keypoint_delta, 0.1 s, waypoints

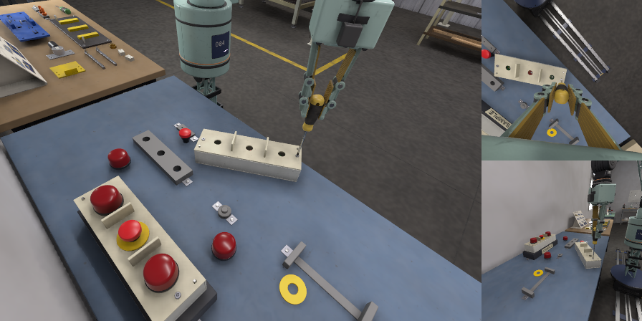R 210 334 501, 0 100 -1, 99 0 -11, 30. Base. Camera 569, 6 74 68, 100 -8 0

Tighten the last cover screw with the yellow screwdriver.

R501503499514500516486500490 B500499500
